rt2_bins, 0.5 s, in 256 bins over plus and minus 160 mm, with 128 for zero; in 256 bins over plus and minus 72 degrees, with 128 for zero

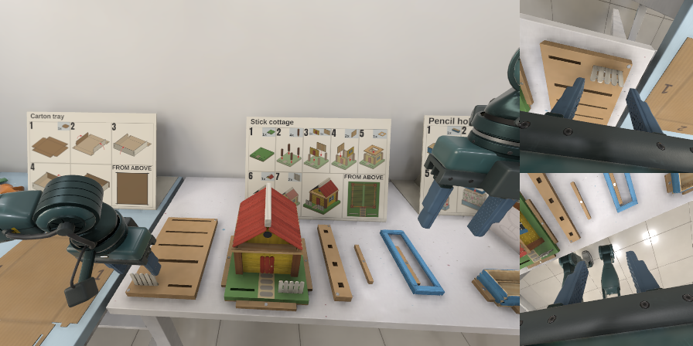R 397 -202 238, 0 0 -100, -2 -100 0, 55. L 320 313 76, 22 4 -97, -16 99 0, 60. Base. Camera 116 19 463, 83 18 -53, 22 -98 0

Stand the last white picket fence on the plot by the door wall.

0 128 128 128 128 128 128 128 128 129 106 127 128 128 116 128 128 128
